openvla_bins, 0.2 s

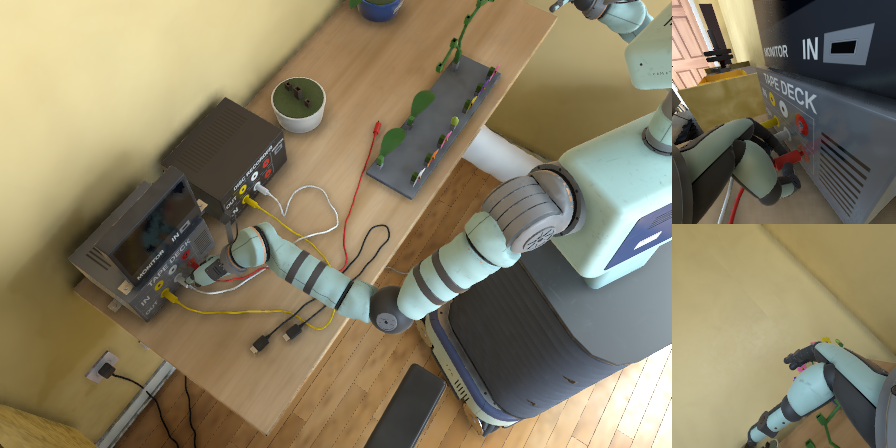R 439 -497 1212, -92 28 -27, -35 -90 25, 81, tips 13 -10 103, 18 89 104, 3 90 105. L -301 100 1244, -45 2 89, 65 -68 35, 2, tips 14 -27 90, 15 -48 92, 5 -37 53. Base. Camera 1182, 0 -45 -89

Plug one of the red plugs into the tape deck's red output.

128 128 128 128 128 128 255 128 128 128 128 128 128 128 128 128 127 127 129 128 128 128 0 128 128 128 129 129 127 128 128 128 128 128 128
